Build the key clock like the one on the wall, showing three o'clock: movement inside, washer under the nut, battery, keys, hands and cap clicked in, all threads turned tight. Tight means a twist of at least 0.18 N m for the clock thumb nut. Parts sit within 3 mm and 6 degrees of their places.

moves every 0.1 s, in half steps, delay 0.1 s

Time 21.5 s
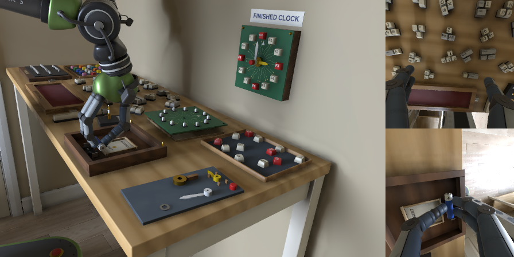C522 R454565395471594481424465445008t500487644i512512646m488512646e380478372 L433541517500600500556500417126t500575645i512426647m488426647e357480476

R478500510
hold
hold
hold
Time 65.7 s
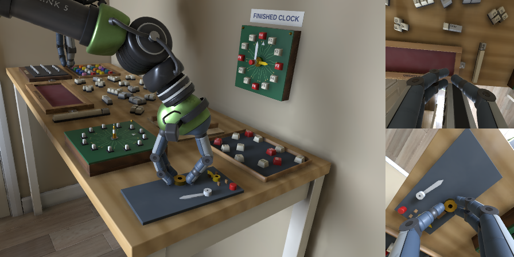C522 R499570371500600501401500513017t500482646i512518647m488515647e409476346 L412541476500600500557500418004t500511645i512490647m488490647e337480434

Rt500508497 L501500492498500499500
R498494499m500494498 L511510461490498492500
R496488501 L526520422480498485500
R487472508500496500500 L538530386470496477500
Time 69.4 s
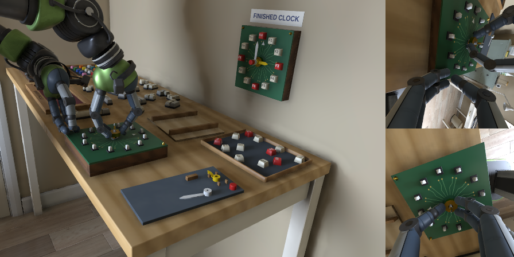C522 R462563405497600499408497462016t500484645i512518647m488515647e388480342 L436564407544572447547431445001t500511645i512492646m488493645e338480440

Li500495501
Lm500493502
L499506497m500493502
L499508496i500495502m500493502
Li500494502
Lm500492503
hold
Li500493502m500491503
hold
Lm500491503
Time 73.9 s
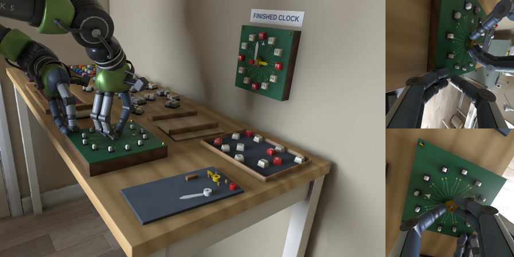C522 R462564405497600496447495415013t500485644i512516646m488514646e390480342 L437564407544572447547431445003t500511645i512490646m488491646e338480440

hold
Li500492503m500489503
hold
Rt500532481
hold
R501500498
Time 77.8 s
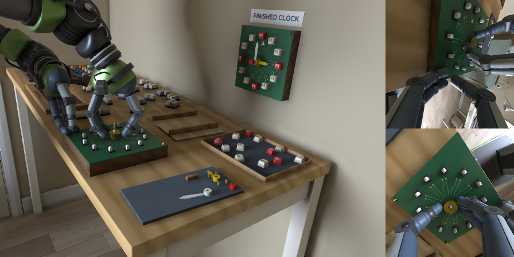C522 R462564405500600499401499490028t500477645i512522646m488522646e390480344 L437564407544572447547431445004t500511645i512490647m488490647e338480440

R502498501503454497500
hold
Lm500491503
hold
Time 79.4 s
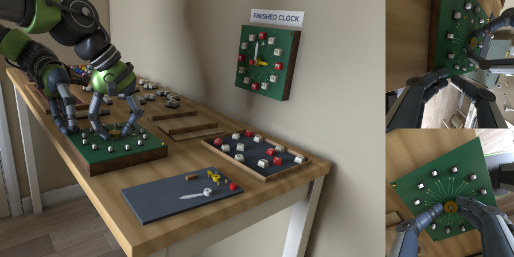C522 R462564405500600500404500472023t500479645i512520646m488520646e388480342 L437564407544572447547431445004t500511645i512490647m488490647e338480440

R501498498500636500500t500499500i500496500m500496500 Li500493502
R501498496498642499500t500502499i500499499m500498499
R501498498498646499500t500516493i500489495m500487495
R501500498498646499500t500529484i500479490m500478489 Lm500490503
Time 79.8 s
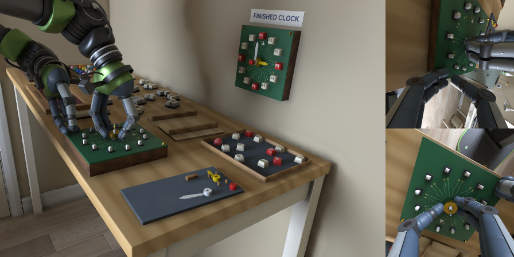C522 R462564404500600501414499550019t500481645i512516646m488517647e395479351 L437564407544572447547431445004t500511645i512490647m488490647e338480440

R498498499500648500500t500533480i500474487m500472486
R498498499499648502500
R498498499499646502500t500530482
R497498501499646502500m500472486
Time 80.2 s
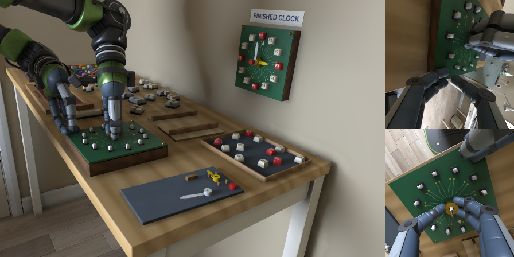C522 R462565404501600501483500599013t500485643i512515645m488516646e405475362 L437564407544572447547431445004t500511645i512490647m488490647e338480440

R497498501501646503500t500530483
R497498501501648503500
R499498502502648501500
R499498502502648501500
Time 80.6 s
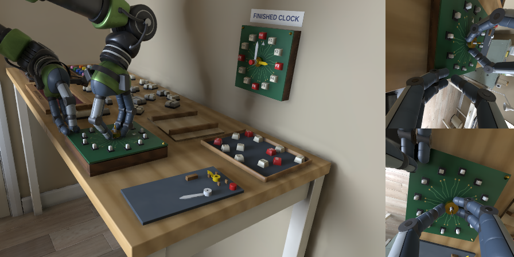C522 R461565404501600500563499577013t500485643i512515645m488516646e414471366 L437564407544572447547431445004t500511645i512490647m488490647e338480440

R499498502502648501500
R499498502504648501500
R501498503504648501500
R501496503504648501500
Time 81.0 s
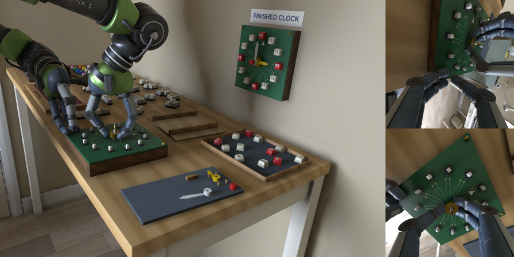C522 R461565404501600498600499502013t500485643i512515645m488516646e414472360 L437564407544572447547431445004t500511645i512490647m488490647e338480440

R501496503504648499500
R501496503504648499500
R502498501504648499500 Lm500490502
R504496501504650499500
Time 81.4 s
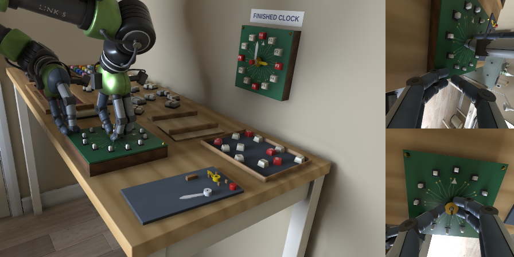C522 R461565405500600498566498425013t500485643i512515645m488516646e404477350 L437564407544572447547431445004t500511645i512490647m488490647e338480440

R502496501503650497500
R502496501503638497500 Li500492502
R502496501504622495500
R502496501505608497500
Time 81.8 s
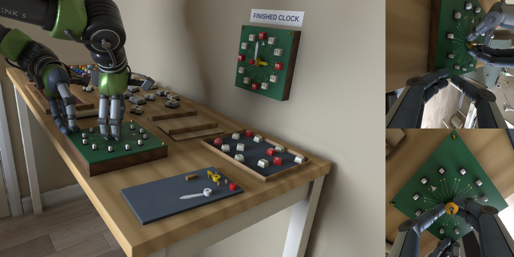C522 R462565405499600498486497401013t500485643i512515645m488516646e392480343 L437564407544572447547431445003t500511645i512490647m488491646e338480440

R502496501503578497500 Lm500489503
hold
hold
R500496500503504497500
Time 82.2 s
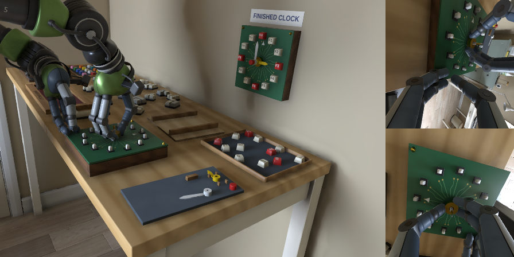C522 R462565405499600499440499420013t500485643i512514645m488516646e388480341 L437564407544572447547431445004t500511645i512490646m488490646e338480440

hold
hold
R500498500500486500500t500525487i500478490m500475488 Lm500489503
R500498500500468500500t500511495i500490496m500489496 Lm500489503
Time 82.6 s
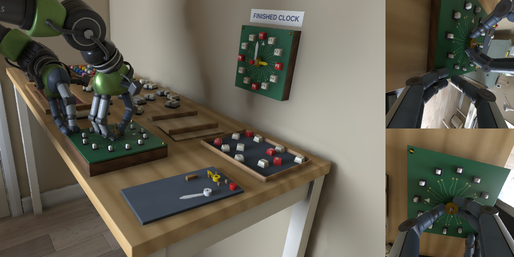C522 R462565405500600500439500421013t500485643i512514645m488516646e387480340 L437564407544572447547431445004t500511645i512490646m488490646e338480440

R500498500500438500500t500499500i500501500m500501500 Lm500489504
R497498501501414498500t500498500i500502500m500502500
R497498501500392500500t500498500i500503500m500503500 L499512497
R497498501500374500500
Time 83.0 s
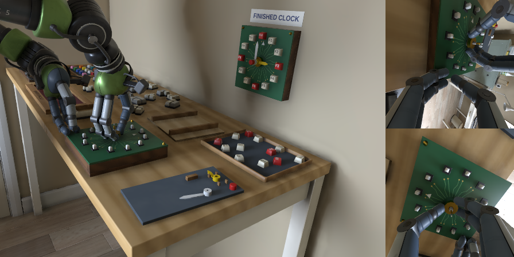C522 R462565405500600499465499406017t500482643i512517646m488517646e389480341 L437564407544572447547431445004t500511645i512490646m488490647e338480440

R500498500502360501500 Lm500490503
R500500500502354501500
R498500499502354501500i500499499 L499510497i500493503
R499500497499354502500t500502500
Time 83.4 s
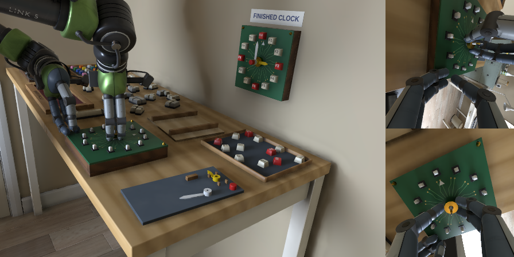C522 R461564405501600500541499409021t500481643i512519646m488519646e399479347 L437564407544572447547431445004t500511645i512490646m488490647e338480440

R499498497497354501500i500499500
R499498496497354501500
R499498496497354501500t500501499 Li500493502
R499500496497354501500t500501499
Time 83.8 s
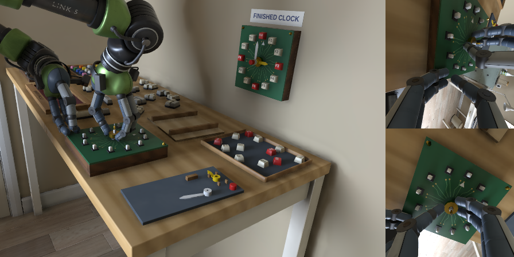C522 R461564405501600501596499472020t500482644i512518645m488520646e411474356 L437564407544572447547431445004t500511645i512490647m488490647e338480440

R499500496497352501500m500499500
R499500496498354499500t500502499
R501498496498354499500 Lm500490502
R501498496498354499500
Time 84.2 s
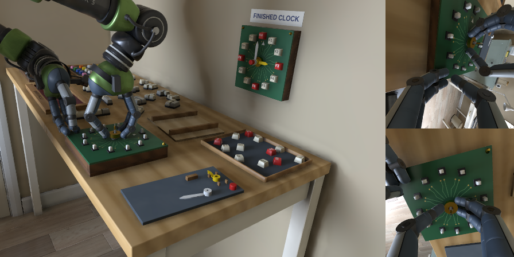C522 R461565404501600501583499555019t500482643i512518645m488519646e416470364 L437564407544572447547431445004t500511645i512490647m488490647e338480440

R503498499498354499500
R503500499498354499500t500503500
R503500499498354499500
R503500499498354499500
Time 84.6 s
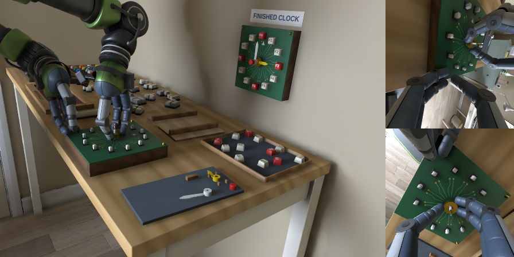C522 R462564404500600501512499599020t500482643i512518645m488519646e409473364 L437564407544572447547431445004t500511645i512490647m488490647e338480440

R503498499498354499500t500503499
R502500501498354499500 Li500493501
R500500500501354498500
R500500500501354498500
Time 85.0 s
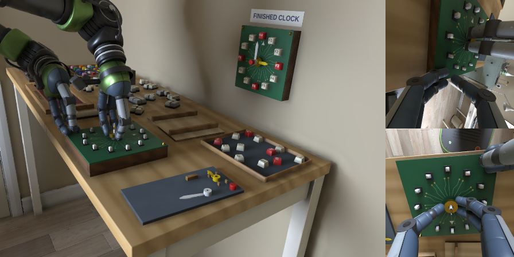C522 R462564404499600500432500573019t500483643i512519646m488519646e399477356 L437564407544572447547431445004t500511645i512490647m488490647e338480440

R500500500501358498500 Li500493502m500490503
R500500500501370498500i500498499
R499500502501382498500
R501498503503416499500t500502499
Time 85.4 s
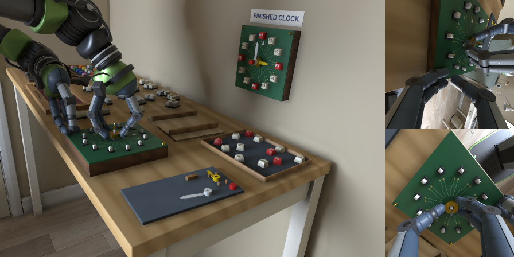C522 R462564404500600499400499498019t500483643i512518646m488519646e390480345 L437564407544572447547431445004t500511645i512490646m488490647e338480440

R502498501503454499500
Ri500499500
Rt500502499m500499499 Li500494503
Lm500491503
